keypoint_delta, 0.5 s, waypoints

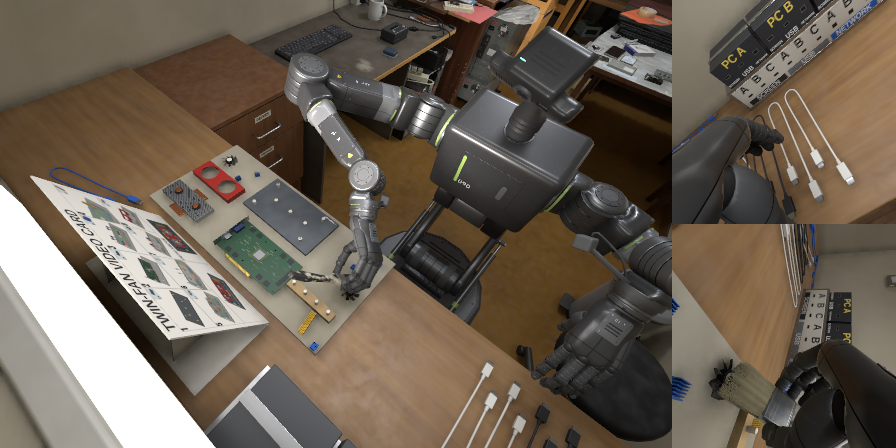R 76 650 325, -55 69 -46, 61 -4 -79, 33, tips 16 23 124, 21 71 125, 3 70 125, -13 67 122, -28 68 109. L 437 573 160, 0 100 0, 66 0 75, 96, tips 15 12 123, 21 -106 124, 4 -106 125, -13 -107 122, -28 -104 102. Base. Camera 1531, 7 81 58, 100 -9 0

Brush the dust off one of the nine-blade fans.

R494527490508498487491500512t501530491i500485496m500489496r501496499l500500500 L500500500500500500500500500 B500500500
